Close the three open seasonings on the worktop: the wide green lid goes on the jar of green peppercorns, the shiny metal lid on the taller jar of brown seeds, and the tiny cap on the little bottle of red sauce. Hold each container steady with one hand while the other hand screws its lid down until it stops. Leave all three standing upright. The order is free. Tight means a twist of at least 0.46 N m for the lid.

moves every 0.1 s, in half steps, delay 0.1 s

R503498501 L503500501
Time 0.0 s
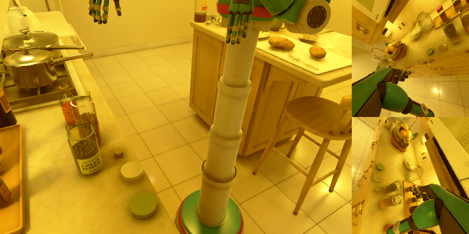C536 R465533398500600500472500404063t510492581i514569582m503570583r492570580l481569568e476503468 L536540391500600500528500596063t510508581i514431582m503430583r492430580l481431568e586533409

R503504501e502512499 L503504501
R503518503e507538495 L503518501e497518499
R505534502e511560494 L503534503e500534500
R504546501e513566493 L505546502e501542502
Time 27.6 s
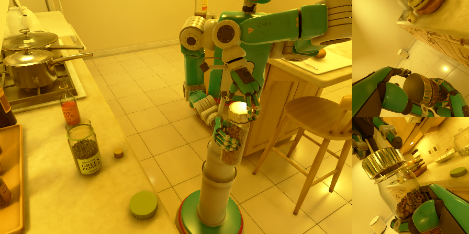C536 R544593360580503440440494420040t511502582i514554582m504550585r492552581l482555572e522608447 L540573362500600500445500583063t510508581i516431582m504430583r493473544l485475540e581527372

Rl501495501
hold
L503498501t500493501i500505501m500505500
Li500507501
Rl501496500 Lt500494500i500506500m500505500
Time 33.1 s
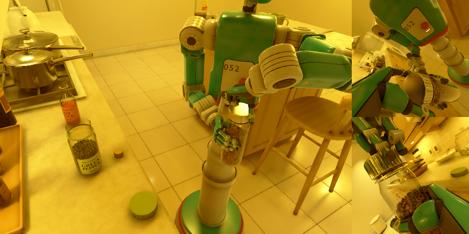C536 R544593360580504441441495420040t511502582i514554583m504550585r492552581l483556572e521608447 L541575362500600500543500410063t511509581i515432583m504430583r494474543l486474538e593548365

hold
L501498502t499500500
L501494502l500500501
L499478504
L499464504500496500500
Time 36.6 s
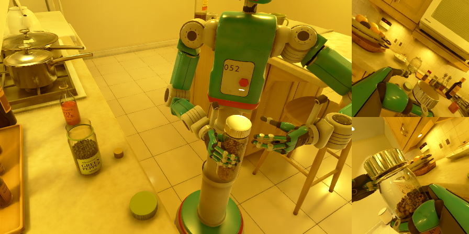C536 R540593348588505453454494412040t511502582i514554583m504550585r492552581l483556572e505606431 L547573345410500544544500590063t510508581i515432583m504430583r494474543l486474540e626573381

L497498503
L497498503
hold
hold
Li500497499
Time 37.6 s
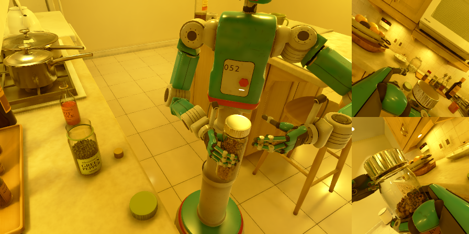C536 R540593348588505453454494412040t511502582i514554583m504550585r492552581l483556572e505606431 L547573345410500544544500590063t509518576i514421578m503421578r492466566l486474553e626573381

Li500495495r502468492l494459489
Lt501501498i500496495r502486493l500484489
Lt500500499i500497496l501496495
Li500498497l501497497
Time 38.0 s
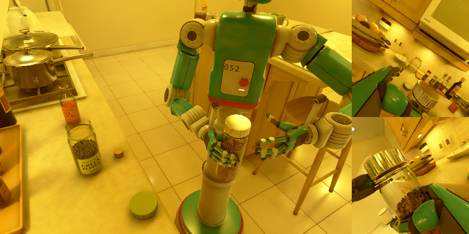C536 R540593348588505453454494412040t511502582i514554583m504550585r492552581l483556572e505606431 L547573345410500544544500590063t510525570i514415573m503412571r492414570l479420557e626573381

Li500498497l500498498
Li500498497
Li500498497l500500499
Li500499497l500499499
hold
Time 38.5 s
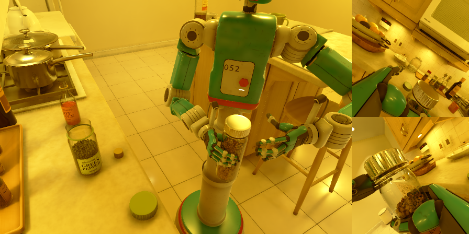C536 R540593348588505453454494412040t511502582i514554583m504550585r492552581l483556572e505606431 L547573345410500544544500590063t510524570i514414573m502412571r492412569l480417554e626573381

hold
hold
L483500512t500496505i500511508m500512508r500512508l502509510
L467500520t500489509m500512509
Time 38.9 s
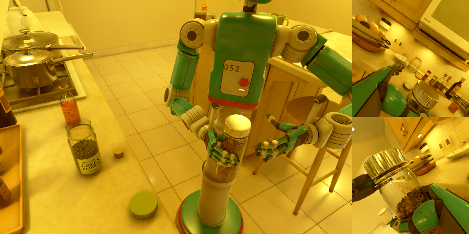C536 R540593348588505453454494412040t511502582i514554583m504550585r492552581l483556572e505606431 L547573345410500544544500590063t510524570i514413570m502412571r492413569l479417554e626573381

L456500524t500491507i500506505m500506505r500506504l501504504e479514488
L452500526t500490505i500502500m500500499r500502502l501502502e474516486
L457500524t500504497i500502501m500502501r500502501l500502501e476512487
L467500520t500503499
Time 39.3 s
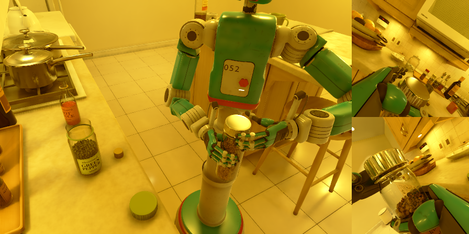C536 R540593348588505453454494412040t511502582i514554583m504550585r492552581l483556572e505606431 L538573349410500544544500590063t510513578i514423577m503421577r492422576l482425563e622575379

L479500514t500502499
L488498508t500498501
Lt500492503i500502501m500502501
Lt501479505i500511503m500507501
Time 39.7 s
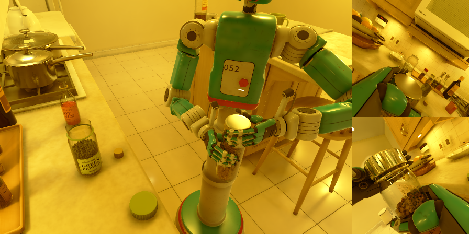C536 R540593348588505453454494412040t511502582i514554583m504550585r492552581l483556572e505606431 L534573351410500544544500590063t510515578i513425578m503424580r492424577l481426563e620575378

Lt500499500i501500500m500500499
Lt500501500i500501501m500504502r500503503l500505504
Lt500506500i500498501m500501503
Lt500501501r500504503
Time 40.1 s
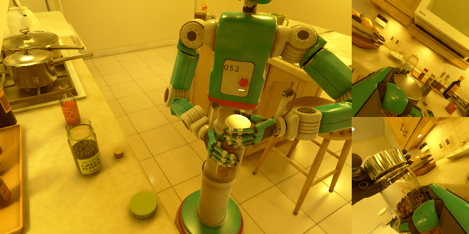C536 R540593348588505453454494412040t511502582i514554583m504550585r492552581l483556572e505606431 L534573351410500544544500590063t510509580i514428580m503428581r492425578l481428565e620575378

Lt500497501i500505502m500505501r500507501l500503502
Lt500494502i500502501m500506500r500507501
Lt500495501l500502501
Lm500505500r500505500
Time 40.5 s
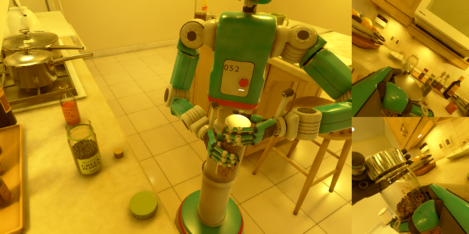C536 R540593348588505453454494412040t511502582i514554583m504550585r492552581l483556572e505606431 L534573351410500544544500590063t510506582i514429582m503434583r492433580l481432568e620575378

Lt500495500m500505500r500505500
Lt500495500m500505500r500504500
Lt500495500m500505500r500505500l500496498
Lt500495500m500505500r500505500
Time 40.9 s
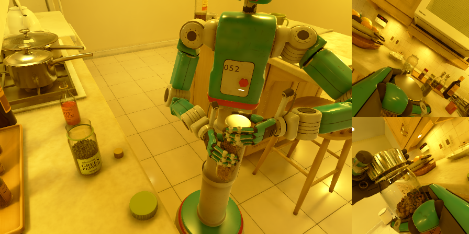C536 R540593348588505453454494412040t511502582i514554583m504550585r492552581l483556572e505606431 L534573351410500544544500590056t510500582i514429581m503439583r492438580l481433568e620575378

Lt500495500m500505500r500505500
Lt500495500m500505500r500505500
Lt500493500i500506502m500502500r500501500l500502501
Lt501475496i499516504m500506499r500502500
Lt504461486i499525503m500511497r500504500l500502501
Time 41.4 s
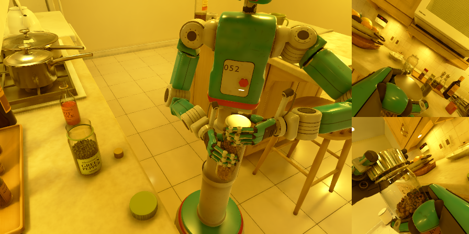C536 R540593348588505453454494412040t511502582i514554583m504550585r492552581l483556572e505606431 L534573351410500544544500590047t510494582i514431582m503443583r492442580l481431567e620575378

Lt504460482i499524501m500515496r500509499
Li499514500m501522494r501513499
Lt504466482i499506498m501525493r501515499l501502501
L499500503i499503499
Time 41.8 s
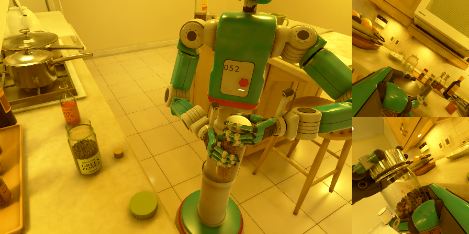C536 R540593348588505453453494412040t513502582i513554583m504550585r492552581l483555572e506606431 L534573351410500544544500590029t511485581i515450585m502442583r491440580l481431567e620575378

hold
R499496504499498503500 L498500505
R499496504503498509500 L494500506
R499496503505500513500 L492498507502510499500
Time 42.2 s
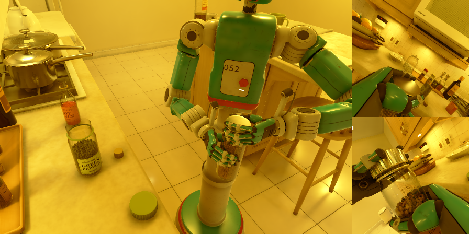C536 R540593348588507454454495411040t513502582i513554583m504550585r492551581l482555572e505606431 L533573352410500544544501590029t511485581i515450584m501443583r491441580l482432567e620576378

R499498503505500513500 L493500509502524499500t502466482i498504499r502515499l500501501
L493500509502536499500
Rt497537492i501482497r501493499l502497500 L495498510503542501500m502523493l499503502e461522491
L497498510503544501500l500506503e456520488
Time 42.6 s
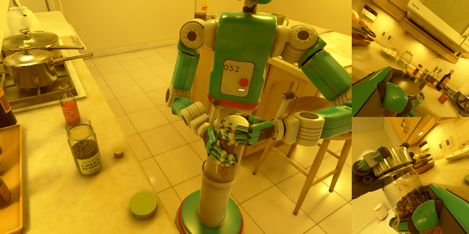C536 R539594348587514453453494412041t514502582i513555582m504550585r492552581l482554572e506607431 L533573352419501559559501581028t511484581i514450584m501444582r492442580l481430567e616577376

L499500509504544499500e454510482
R504498501501496504500 L499500509504544499500
L501498508502546499500t501467482i498506499m501521494r501514499l499501501
R503496503 L501498510503546501500e438496480
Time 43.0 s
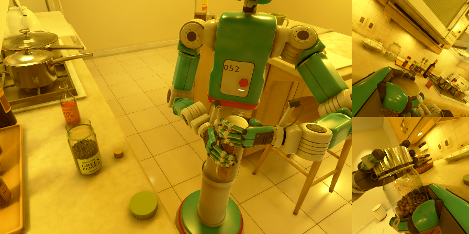C536 R539594348586515452452495412040t514502582i513555582m504550585r492552581l483554572e508607431 L533574353438501579579500562028t511484581i514449584m502445582r492442580l482433568e609579374

L500498511503546501500
L500498511502548499500t501467483r501514499l499506503
L501498510502548499500
R503496501498492501500 L501498510504540499500i499507499l500505502
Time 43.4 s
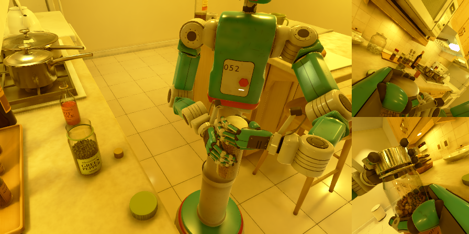C536 R539594348586515451451495413041t515502582i513555582m504551585r492552581l483554572e508607431 L534574353463501593593501537027t511484581i514449584m502445582r492443580l481432568e598577370

Li499508499m501520495l500501500
R505494502497492499500 L504498511502510499500m502517497r501514499l500499500
R506494504497492497500t494537492m499475490l503497500 L511498507502498499500t500468484m502514498
R506496504497490497500 L513498506502496499500
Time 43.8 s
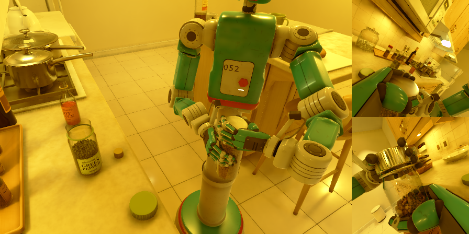C536 R539594348586513450451494413041t515502582i513555582m504551585r492552581l483554572e509607431 L535573353471501596596501529026t511484581i515450584m503446582r492443580l481431567e592575369

R503496503 Lm501518496l500505503
Lm500519496r500513499l500507504
hold
hold
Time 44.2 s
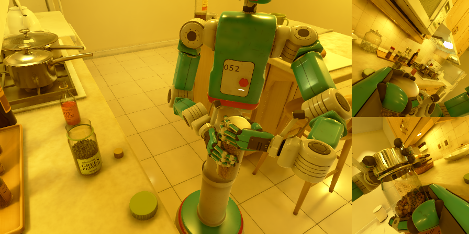C536 R539594348587512452452495413041t515502582i514555582m505551585r492552581l484555572e508607431 L536573353467500595595502533027t510485581i515450584m503446582r492443580l481430567e594576369

L503500508t499482495i499503500m501509499r501507500l500503502
Lt501500500i500499500m501500500r501500500l500499500
Lt500502500i500498500m501498500r500498500l500497498
Lt500502500i500496500m500496500r500496500l499494496
Lt500508500i499487498m500491500r500491500l499492493
